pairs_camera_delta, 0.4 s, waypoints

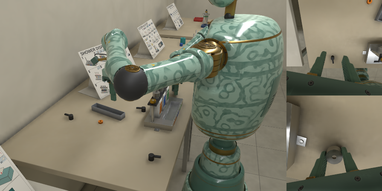R 192 -24 1625, -1 89 45, -23 -44 87, 35. L -100 -2 1029, 0 89 45, 52 -38 77, 39. Base. Camera 730, 0 -89 -45

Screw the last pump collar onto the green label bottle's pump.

R: position x=-3 y=-67 z=-139 rotation rx=+0.2 ry=-15.0 rz=-7.6 grip=-10 | L: position x=+0 y=+0 z=+0 | base forward=+0 left=+0 turn_left=+0.0
